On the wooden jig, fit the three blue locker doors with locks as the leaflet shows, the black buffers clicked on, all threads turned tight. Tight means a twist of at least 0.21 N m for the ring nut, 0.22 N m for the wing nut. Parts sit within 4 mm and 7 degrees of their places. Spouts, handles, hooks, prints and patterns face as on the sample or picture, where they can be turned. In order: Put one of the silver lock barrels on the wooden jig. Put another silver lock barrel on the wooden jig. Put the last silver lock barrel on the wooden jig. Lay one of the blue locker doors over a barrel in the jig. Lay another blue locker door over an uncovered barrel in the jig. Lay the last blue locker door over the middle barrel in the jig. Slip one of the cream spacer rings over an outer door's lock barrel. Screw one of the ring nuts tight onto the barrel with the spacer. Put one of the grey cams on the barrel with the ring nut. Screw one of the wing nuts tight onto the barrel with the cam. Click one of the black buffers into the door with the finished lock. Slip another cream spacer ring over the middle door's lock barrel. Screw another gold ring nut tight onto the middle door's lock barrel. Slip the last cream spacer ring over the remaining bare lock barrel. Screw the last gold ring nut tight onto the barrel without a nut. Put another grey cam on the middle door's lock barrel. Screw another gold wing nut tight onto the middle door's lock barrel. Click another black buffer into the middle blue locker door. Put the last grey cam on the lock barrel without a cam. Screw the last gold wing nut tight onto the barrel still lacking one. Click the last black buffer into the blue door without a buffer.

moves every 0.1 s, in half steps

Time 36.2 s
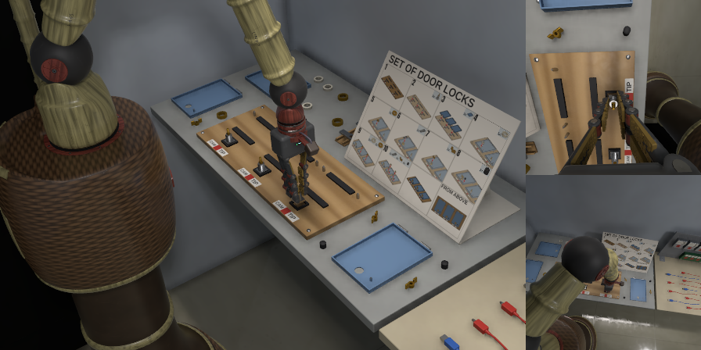C537 R495767588499600500416499446016e455601589

hold
R500498502
R500498504
hold
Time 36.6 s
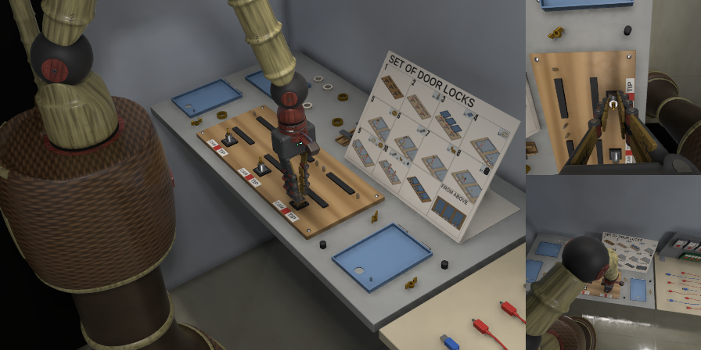C537 R495767589499600500416499446016e455601589

hold
hold
R496502500
R496506500
R496508500
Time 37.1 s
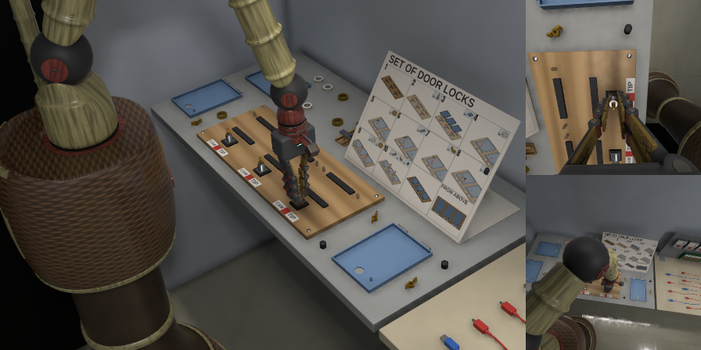C537 R495768589499600500416500446016e456602589

R498506500
R498508500
R498508500
R498506500
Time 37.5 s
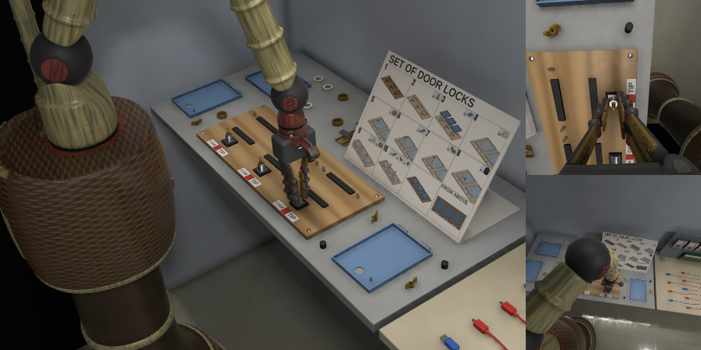C537 R495770589499600500416499446016e457603589

hold
hold
R498500500500500500512
hold
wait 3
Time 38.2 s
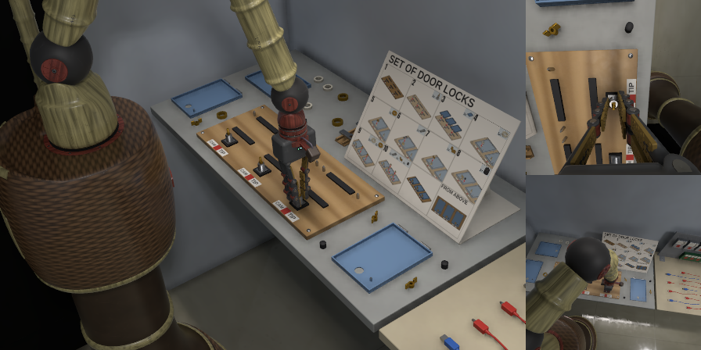C537 R495771589499600500416499446022e457604589

R496498500
hold
hold
hold
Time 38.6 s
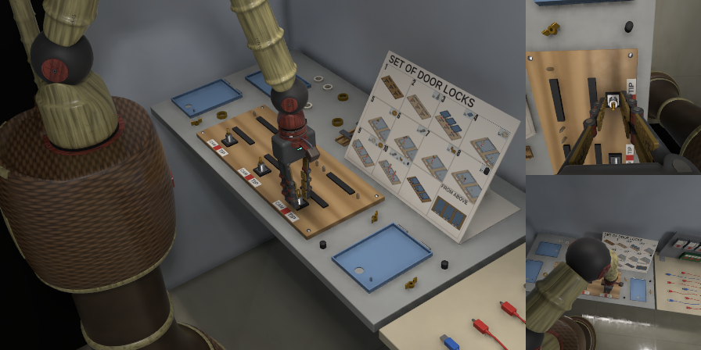C537 R495771589499600500416499446029e457604589

hold
hold
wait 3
R496482500
R498464498500498498540
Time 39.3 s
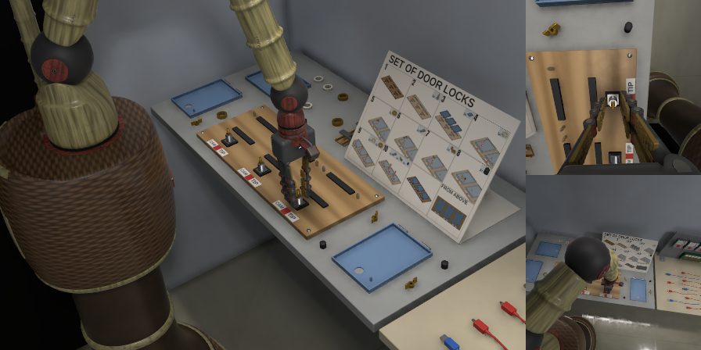C537 R495769589499600500416500446029e456603589

R503436492500500498540
R513420483500504500540
R539430459500520500540
R563456433502540498540
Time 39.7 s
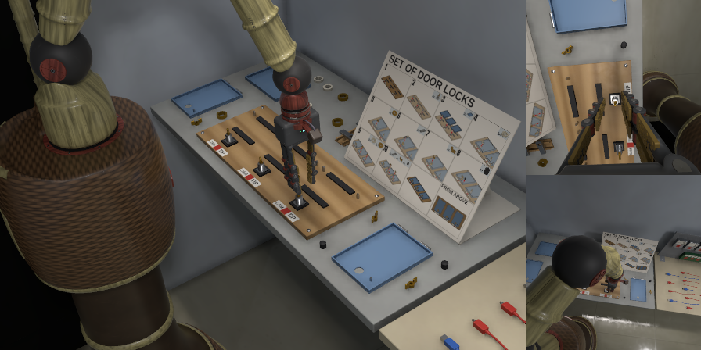C537 R500755583501600500411501453037e450594587

R580480416502562498540
R582490412502576498540
R580494414500582498540
R578496416498584496540
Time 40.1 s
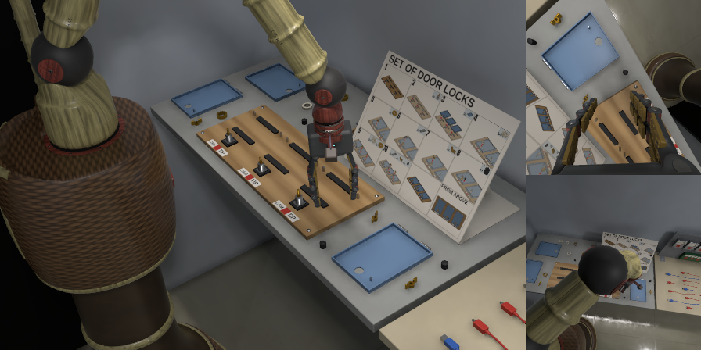C537 R518754565502600501400502506072e455598577

R578498416498584494540
R576504418498584494540
R571526423498584496540
R563552431498580496538
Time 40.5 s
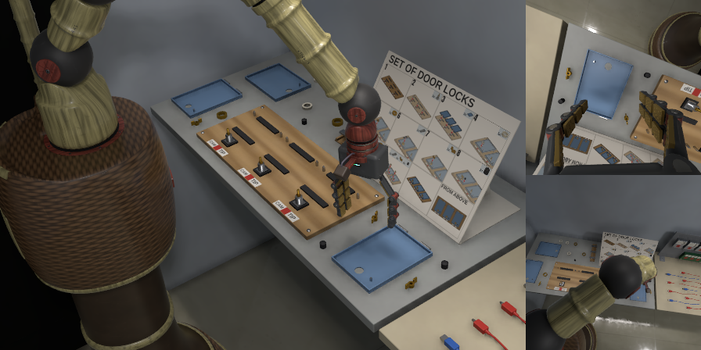C537 R534758548503600498422504563107e463608568

R545576453498566498500
R526582474498548498500
R507566491498526498500
R498540500
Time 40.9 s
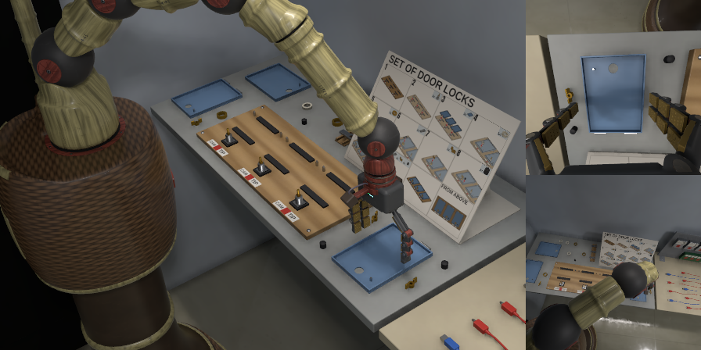C537 R540773542502600496445504583132e471623564

R496516502498500496500
hold
hold
R498496502500500500500
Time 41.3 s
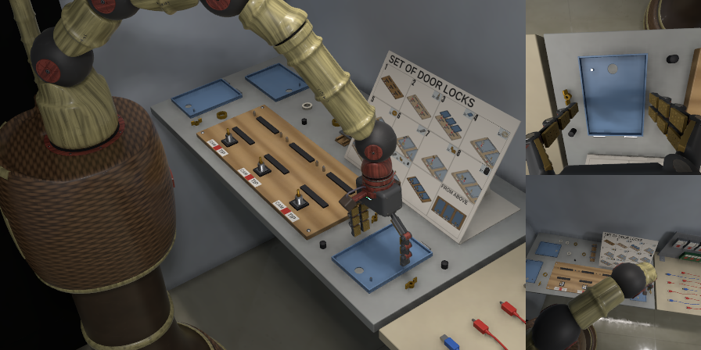C537 R539775542503600496444505583132e471625564

hold
R498498502
R496506502
R496514502
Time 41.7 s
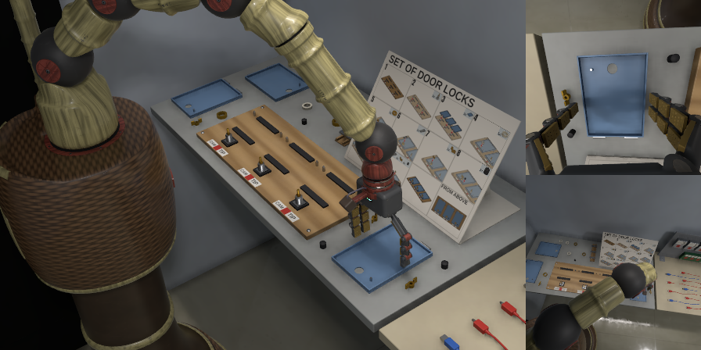C537 R539776542503600496445505583132e472626564

R496518502
R498516500
R498510498
R500504496
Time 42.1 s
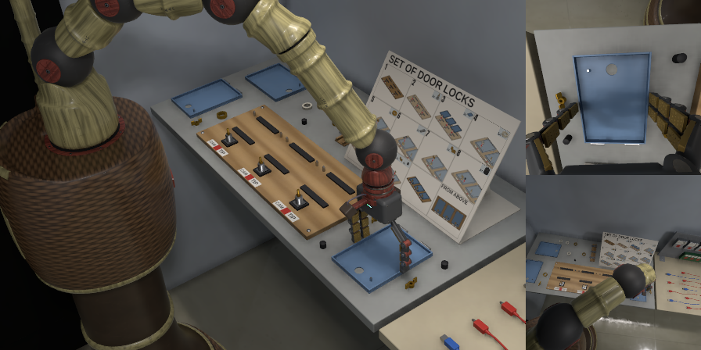C537 R539780542503600496445505583132e473629563

R502500498
R500502500
R498502500
R498504500500500500500
